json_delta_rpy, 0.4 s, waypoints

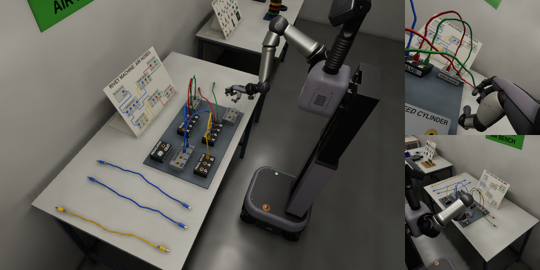R 471 -10 93, 41 27 -87, 90 -27 34, 15, tips 14 20 91, 14 59 92, 5 37 62, -8 34 56. Base. Camera 183 1124 1118, 23 -61 -76, -92 -40 4

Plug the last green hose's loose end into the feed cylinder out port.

{"arm": {"position": {"x": 71.8, "y": -103.1, "z": 0.5}, "rotation": {"roll": -22.5, "pitch": 8.9, "yaw": 12.4}, "thumb": {"thumb_x": -0.1, "thumb_y": -0.1, "thumb_z": 0.0}, "middle": {"middle_x": 0.0, "middle_y": 0.0, "middle_z": 0.1}, "ring": {"ring_x": 0.0, "ring_y": 0.0, "ring_z": 0.1}}, "base": {"forward": -0.2, "left": -0.2, "turn_left": 0.0}}
